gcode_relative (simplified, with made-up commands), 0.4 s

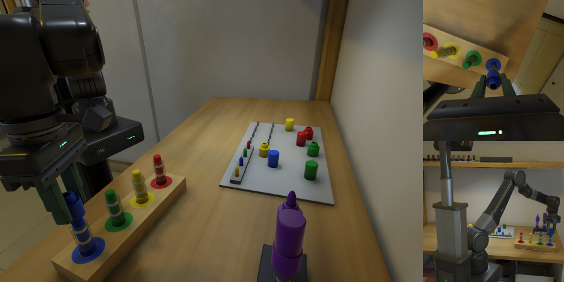R 585 -324 135, 0 0 -100, 60 -80 0, 32. Base. Camera 934 -409 370, -55 71 -44, 81 59 -5

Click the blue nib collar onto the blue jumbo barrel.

G91 G1 X0.1 Y-0.3 Z-17.7 A0.0 B0.0 C0.0 S20.2
